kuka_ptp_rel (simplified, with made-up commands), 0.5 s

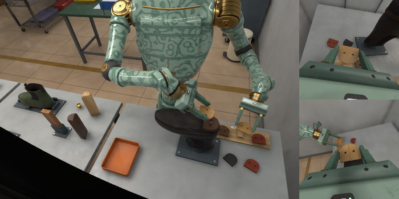R joints 67 4 -66 87 -127 66 -33, 451 191 304, 7 79 -61, 100 -8 2, 62. L joints -27 23 26 119 -130 56 -56, 371 380 127, 78 -28 -55, -34 -94 0, 62. Torso joints 393. Base. Camera 930 153 887, -63 -24 -74, -24 97 -11

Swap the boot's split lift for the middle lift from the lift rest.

R: PTP_REL {A1 -0.42, A2 16.89, A3 4.26, A4 17.34, A5 5.14, A6 4.55, A7 0.17}
R: GRIP(51.0)
L: PTP_REL {A1 5.60, A2 17.24, A3 -0.70, A4 -3.93, A5 17.42, A6 11.98, A7 -12.78}
L: GRIP(51.4)
